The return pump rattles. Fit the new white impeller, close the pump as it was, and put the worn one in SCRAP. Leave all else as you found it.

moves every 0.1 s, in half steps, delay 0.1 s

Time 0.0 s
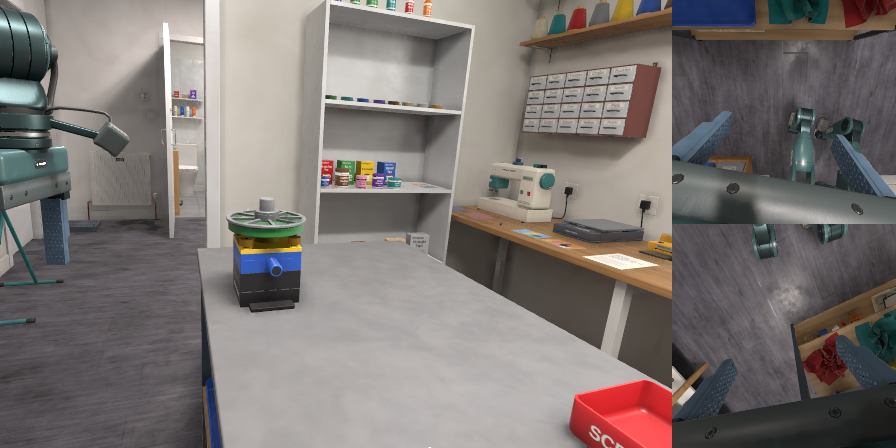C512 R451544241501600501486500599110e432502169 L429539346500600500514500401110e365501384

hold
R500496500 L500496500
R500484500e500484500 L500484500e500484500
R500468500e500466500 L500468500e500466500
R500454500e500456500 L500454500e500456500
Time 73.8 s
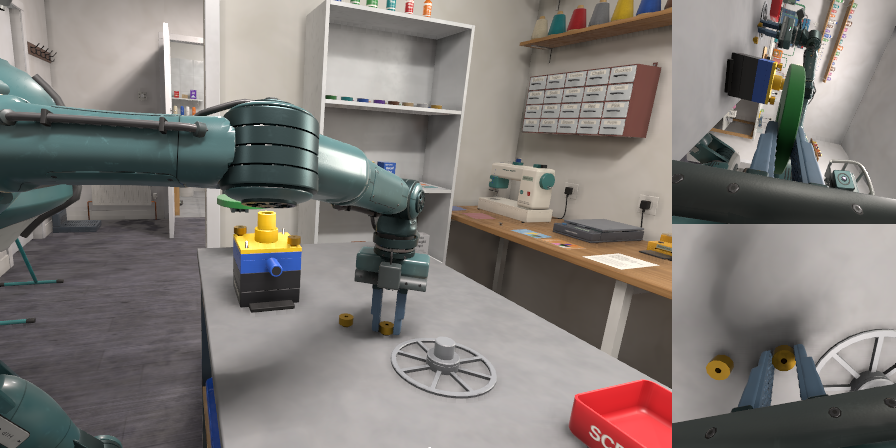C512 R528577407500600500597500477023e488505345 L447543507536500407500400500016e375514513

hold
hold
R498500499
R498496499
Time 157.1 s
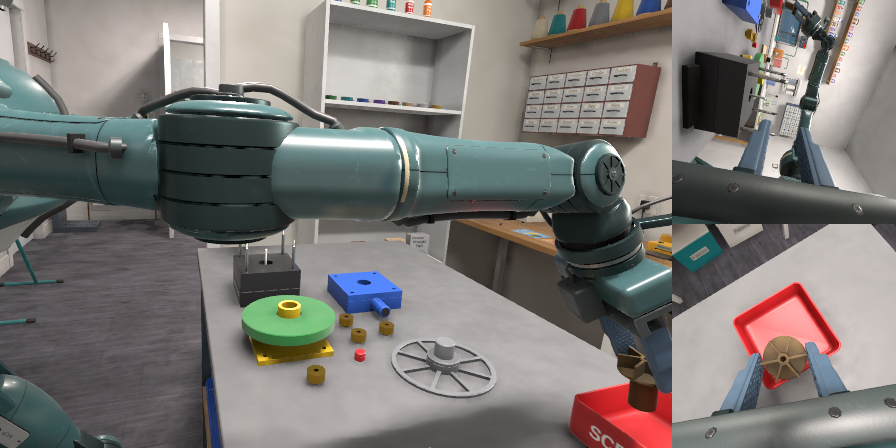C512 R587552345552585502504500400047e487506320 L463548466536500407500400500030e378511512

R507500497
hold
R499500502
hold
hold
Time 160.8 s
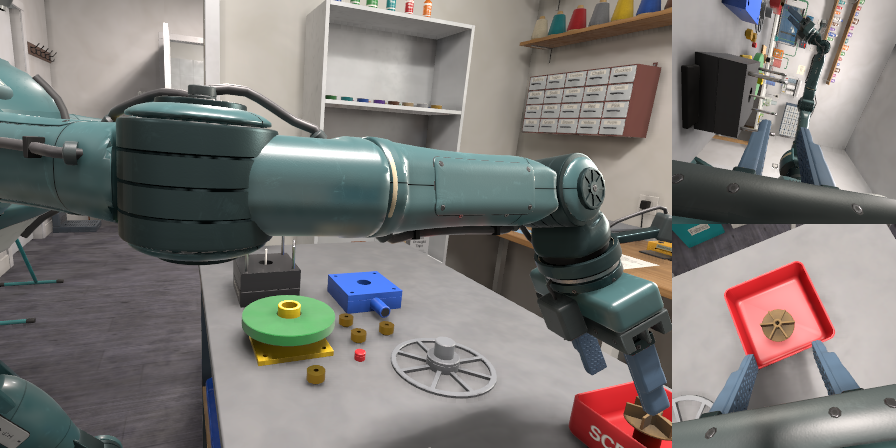C512 R577556343548588502522491403061e483507310 L463547466536500407500400500030e378511512

R406490456466418525500
R403490454469412527500
R403490454470410528500
R405490455476410527500
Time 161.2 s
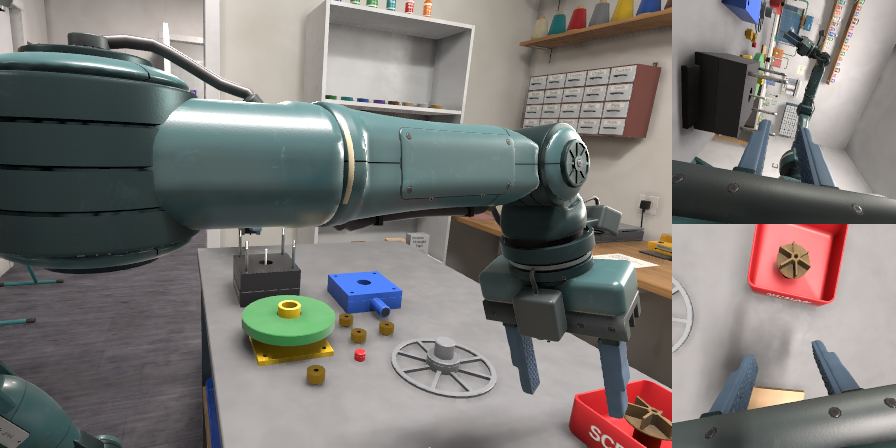C512 R558554334531595502574477436061e476503296 L463547466536500407500400500030e378511512

R408488457482412526500
R416492460487420525500
R427496465491428523500
R439504472493438520500
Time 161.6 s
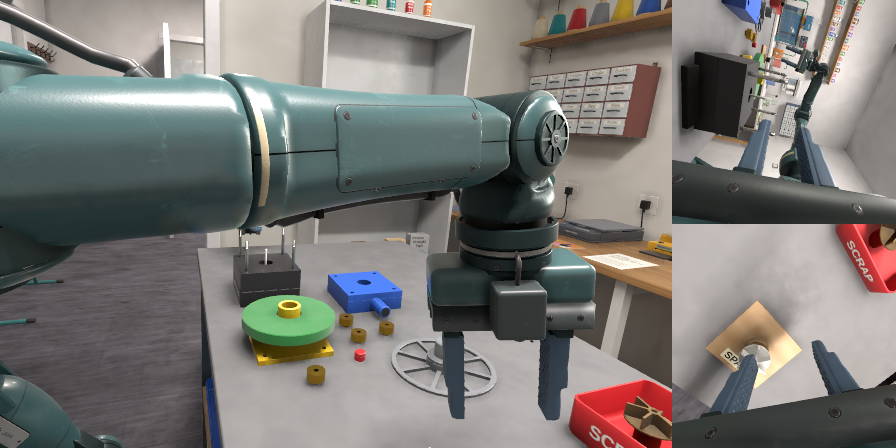C512 R537552324511599501599489503061e466504284 L463547466536500407500400500030e378511512

R453514479498450516500
R470520486499466512500
R487518494
R497512498499496502500
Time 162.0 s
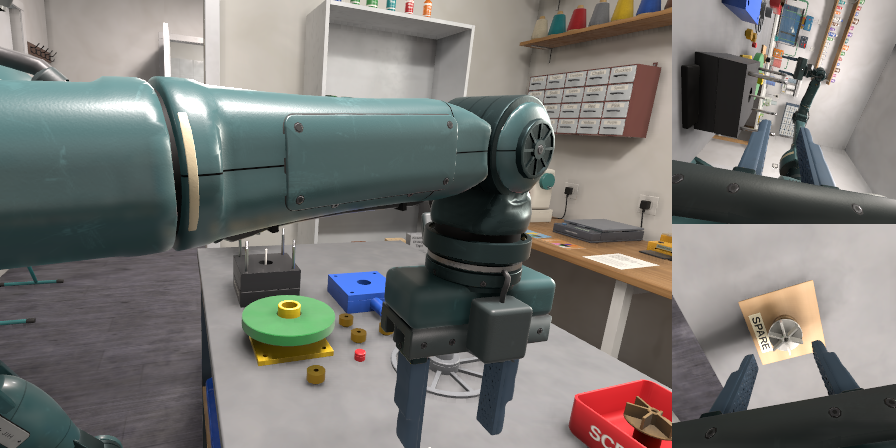C512 R528555320501600500594499535061e463505281 L463547466536500407500400500030e378511512

hold
hold
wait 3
R503500500
hold
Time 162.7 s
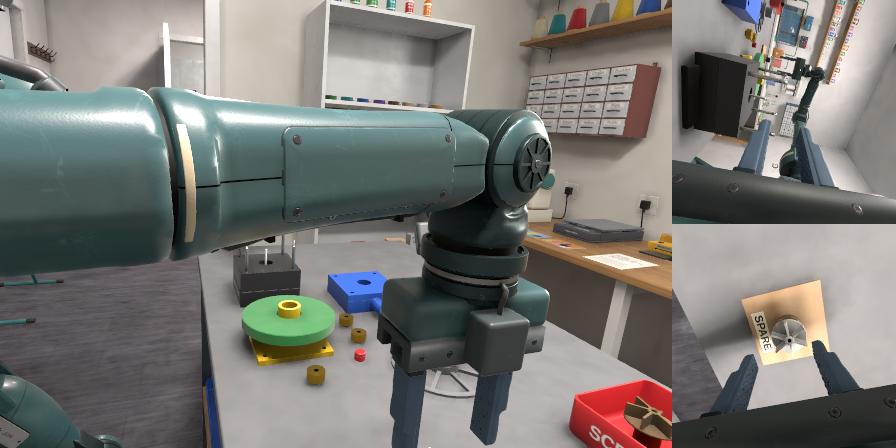C512 R528556320500600500594500535061e463505281 L463547466536500407500400500030e378511512

hold
hold
R505514506
R509530511500502500500
R508538510
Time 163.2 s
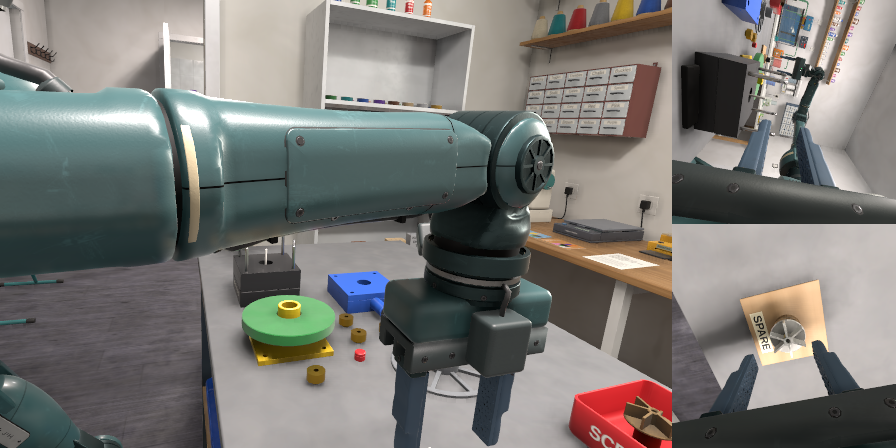C512 R529558321501600500594499535061e465505282 L463547466536500407500400500030e378511512

R502536504
R500528500
R500520500
R500510500
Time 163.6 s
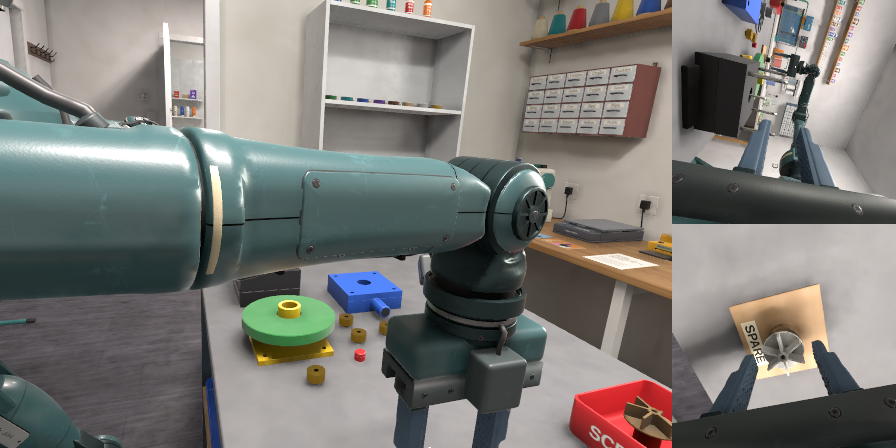C512 R530565322500600500594500535061e465506282 L463547466536500407500400500030e378511512

R500504500
hold
R500500500500500500473
hold
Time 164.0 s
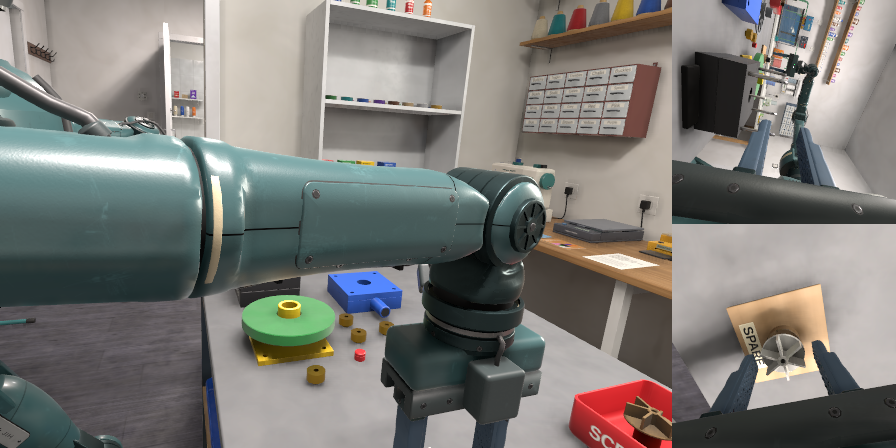C512 R530566322500600500594500535061e465507282 L463547466536500407500400500030e378511512

hold
hold
hold
hold
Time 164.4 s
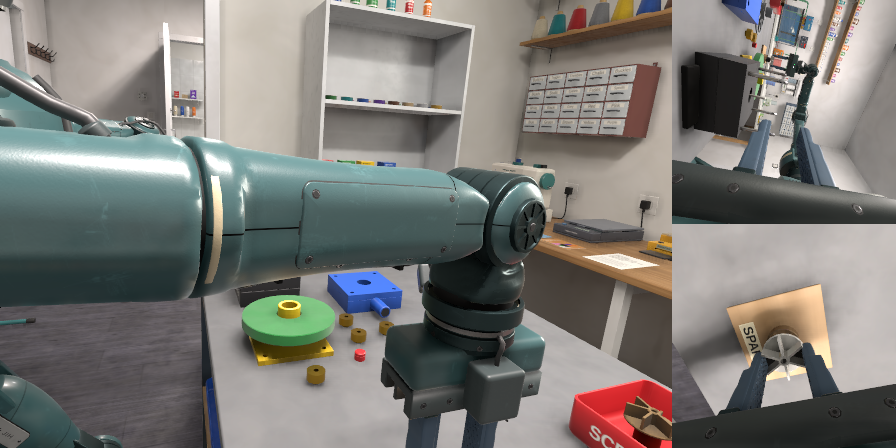C512 R530566322500600500594500535038e465507282 L463547466536500407500400500030e378511512

hold
R500500500500500500506
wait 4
R500476500
R497452505
R484440533e502484504
R468444566e511482512
